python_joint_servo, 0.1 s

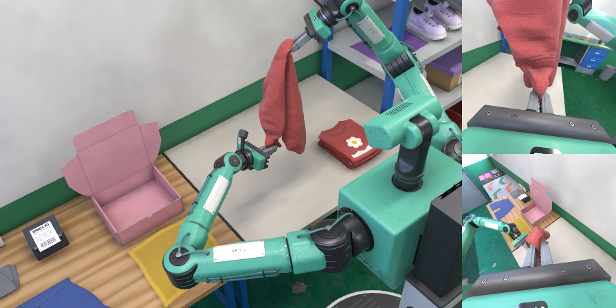R joints 106 21 -43 88 -87 94 -167, 560 -25 1382, 39 66 -65, 87 -50 1, 8. L joints 81 60 -79 118 135 -34 -51, 531 94 1044, 13 -94 -30, -99 -13 0, 3. Torso joints 549. Base. Camera -510 846 2243, 63 -36 -69, -56 -82 -9
right.servo_j([1.845, 0.372, -0.746, 1.533, -1.521, 1.643, -2.906])
right.gripper.move(0.008)
left.servo_j([1.409, 1.054, -1.374, 2.056, 2.357, -0.590, -0.882])
left.gripper.move(0.003)
torso.move(0.549)
base.move(0.000, 0.000, 0.000)

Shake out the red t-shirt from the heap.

right.servo_j([1.841, 0.419, -0.759, 1.580, -1.541, 1.665, -2.841])
left.servo_j([1.530, 1.113, -1.422, 2.067, 2.307, -0.638, -0.748])
left.gripper.move(0.006)
torso.move(0.547)
